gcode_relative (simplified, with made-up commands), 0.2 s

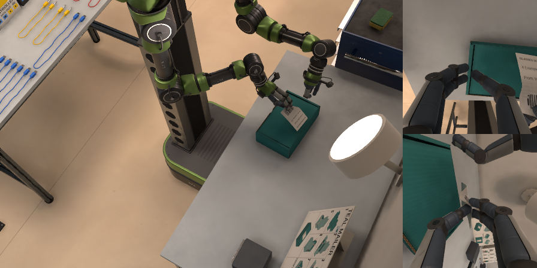R 472 -5 175, 88 -6 -47, 47 -3 88, 0, tips 0 -5 144, 12 6 145, -12 6 145. L 522 115 145, 0 2 -100, -7 -100 -2, 4, tips 0 11 145, 12 -10 146, -12 -10 147. Base. Camera 898 -977 1832, -35 36 -86, 84 53 -12

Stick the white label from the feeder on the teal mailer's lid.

T1 G91 G1 X-12.1 Y0.3 Z-19.3 A0.1 B1.9 C0.0 S0.0
T2 G91 G1 X-1.7 Y-9.1 Z-0.8 A0.0 B0.0 C0.0 S3.5
